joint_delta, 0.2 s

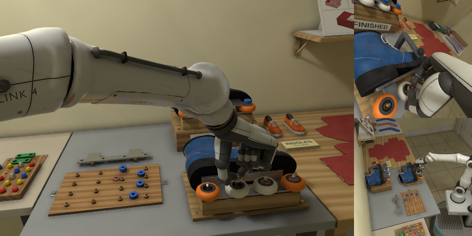R joints 28 -10 120 -26 41 13, 506 -249 103, 0 0 -100, 74 -67 1, 5, tips 24 47 155, 26 82 157, 9 64 89, -14 60 79, -31 59 73. Torso joints 318. Base. Camera -110 -239 516, 90 20 -38, 19 -98 -5

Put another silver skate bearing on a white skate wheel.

R500501502499495504495t501510496i502490495m500500500r500500500l501500501
